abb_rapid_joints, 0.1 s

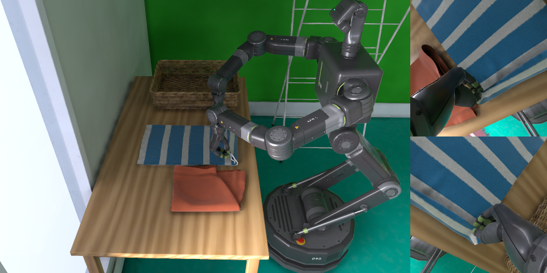R joints 91 23 -110 74 98 -73 49, 483 -108 52, -67 0 -75, 75 0 -67, 0, tips 17 42 123, 22 58 126, 3 54 125, -13 50 122, -27 52 109. L joints 74 26 -80 74 76 -90 47, 485 123 57, -66 0 -75, -75 0 66, 0, tips 10 -45 122, 18 -56 126, 3 -58 127, -13 -48 122, -28 -50 109. Torso joints 271. Base. Camera 563 1306 1080, 2 -78 -62, -100 -2 0
T_ROB_R: MoveAbsJ [91.2,22.5,-109.7,73.6,98.0,-72.5,49.3], vmax, fine, tool0;
T_ROB_R: g_MoveTo 0.0;
T_ROB_R: Set_thumb [17.5,41.9,123.4];
T_ROB_R: Set_index [22.0,58.5,126.1];
T_ROB_R: Set_middle [3.3,53.9,124.6];
T_ROB_R: Set_ring [-12.8,50.0,121.6];
T_ROB_R: Set_little [-27.4,52.3,109.4];
T_ROB_L: MoveAbsJ [74.4,25.5,-79.7,74.2,76.1,-90.3,47.4], vmax, fine, tool0;
T_ROB_L: g_MoveTo 0.0;
T_ROB_L: Set_thumb [9.7,-44.7,122.2];
T_ROB_L: Set_index [18.4,-55.7,125.8];
T_ROB_L: Set_middle [2.7,-58.2,126.7];
T_ROB_L: Set_ring [-12.6,-48.3,122.0];
T_ROB_L: Set_little [-27.9,-50.2,109.4];
Set_torso [271.0];
Set_base [0.0,0.0,0.0];

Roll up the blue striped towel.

T_ROB_R: MoveAbsJ [89.9,20.7,-109.4,69.0,98.0,-72.7,46.9], vmax, fine, tool0;
T_ROB_R: Set_thumb [19.6,70.1,109.1];
T_ROB_R: Set_index [20.0,39.1,117.9];
T_ROB_R: Set_middle [4.2,46.9,120.9];
T_ROB_R: Set_ring [-12.8,49.9,121.6];
T_ROB_R: Set_little [-27.4,52.9,109.3];
T_ROB_L: MoveAbsJ [74.0,23.6,-79.9,69.4,75.7,-89.1,44.6], vmax, fine, tool0;
T_ROB_L: Set_thumb [18.5,-71.0,108.3];
T_ROB_L: Set_index [19.8,-36.7,117.7];
T_ROB_L: Set_middle [4.4,-45.9,120.9];
T_ROB_L: Set_ring [-12.6,-49.2,122.0];
Set_base [0.1,-0.2,0.0];
